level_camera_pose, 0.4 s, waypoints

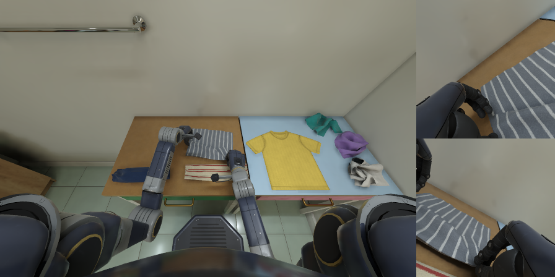R 104 640 330, -10 89 45, 12 -43 89, 0, tips 15 35 125, 24 45 124, 7 48 125, -10 43 56, -22 42 51. L -105 629 434, 9 100 3, -8 4 -100, 30, tips 15 -24 124, 24 -69 125, 6 -70 126, -10 -40 66, -21 -39 60. Base. Head 0 54. Camera 1448, 0 81 58, 100 0 0
R526660333490589545512457589000t500500500i500500500m500500500r500500500l500500500 L474657359509600503492504400030t500500500i500500500m500500500r500500500l500500500 B500500500 E500500

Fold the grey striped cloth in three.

R526660333490589544511457589001t501513496i498498499m499495498 L474653351509599511493512401030m500501500l501500500 E499500
